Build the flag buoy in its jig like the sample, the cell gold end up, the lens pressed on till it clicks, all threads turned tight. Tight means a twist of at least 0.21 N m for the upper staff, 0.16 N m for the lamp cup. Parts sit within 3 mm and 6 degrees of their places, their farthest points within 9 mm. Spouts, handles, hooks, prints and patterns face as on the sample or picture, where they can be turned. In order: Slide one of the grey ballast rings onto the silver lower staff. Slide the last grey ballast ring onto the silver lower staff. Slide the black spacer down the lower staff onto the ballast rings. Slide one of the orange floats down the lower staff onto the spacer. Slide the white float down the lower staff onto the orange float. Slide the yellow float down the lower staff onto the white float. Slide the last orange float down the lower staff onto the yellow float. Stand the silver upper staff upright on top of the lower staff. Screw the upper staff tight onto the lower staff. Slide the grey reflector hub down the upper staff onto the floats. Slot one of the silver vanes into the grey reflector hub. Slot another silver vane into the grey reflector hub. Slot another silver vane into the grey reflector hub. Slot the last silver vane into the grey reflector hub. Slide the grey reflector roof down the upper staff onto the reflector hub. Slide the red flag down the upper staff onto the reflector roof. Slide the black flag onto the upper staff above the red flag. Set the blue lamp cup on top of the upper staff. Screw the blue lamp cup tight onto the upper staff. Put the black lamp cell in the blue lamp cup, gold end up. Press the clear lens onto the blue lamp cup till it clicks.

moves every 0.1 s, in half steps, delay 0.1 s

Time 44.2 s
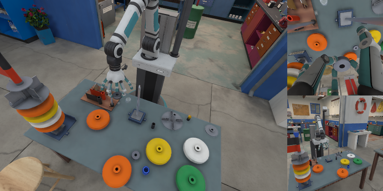C548 R473641390503599485519485403051t500500643i589471645m533541646r470538646l411471645e514531479

R543440530500462500500t501505497
R548446528500462500500t502505497
R553454528500462500500t502505497
R556462526499462498500t502505497
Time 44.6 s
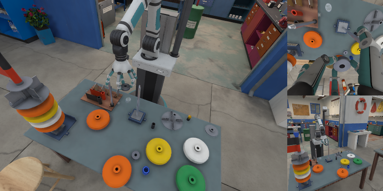C548 R482631396506599486543485411051t500500643i589471645m533541646r470538646l411471645e519530487

R556476526499464498500t502504497m476492494
R554490525501466497500t502504497
R543500521501470497500t502504497
R533506517499478498500t502504498
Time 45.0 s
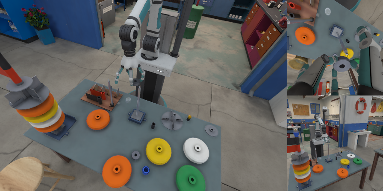C548 R495628401510599489566485427051t500500643i589471645m533541646r470538646l411471645e523529496

R520506511500486500500t502504498
R511502506499492498500t502504497
R503500503t502504497
Rt502504497
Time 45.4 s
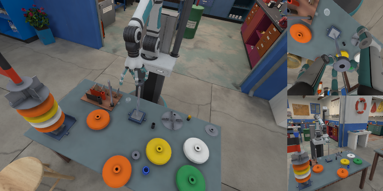C548 R498629402511599490572485432051t500500643i589471645m533541646r470538646l411471645e524529497

R499498503t502504498
Rt502504498
Rt502504498
R499496503t502504497
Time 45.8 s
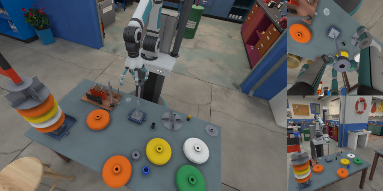C548 R498630403511599490571485432051t500500643i589471645m533541646r470538646l411471645e524529497

Rt502504497
Rt502504497
Rt502504498
R498500501501500502500t502503498
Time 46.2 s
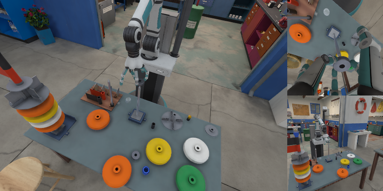C548 R498630403511599490571485432051t500500643i589471645m533541646r470538646l411471645e524529497

R500504500503500503500t502504498
R502506499504500505500t502504497
R500506500505500507500t502504497
R500510500505500507500t502504498
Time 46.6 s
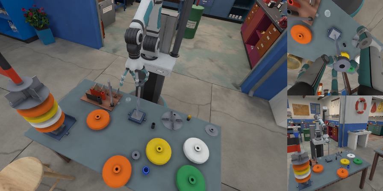C548 R498631402507600493572490431051t500500643i589471645m533541646r470538646l411471645e523529496

R500514500t502503498
R501518502501500502500t502503498
R499518503t503504497
R499522503t503504498
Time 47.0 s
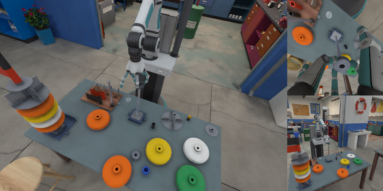C548 R499635402505600495572493431052t500500643i589471645m533541646r470538646l411471645e522529494

R497532503498500496500t503503498
R497552503492500490500t503503498
R497572503485500485500t503503498
R497584503486500486500t503503498
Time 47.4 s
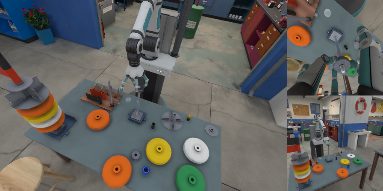C548 R499645402509599492572488431051t500500643i589471645m533541646r470538646l411471645e521529490

R497590503489500489500t503504498
R499592503t503503498
R499592503t503503498
R499592503t503503498
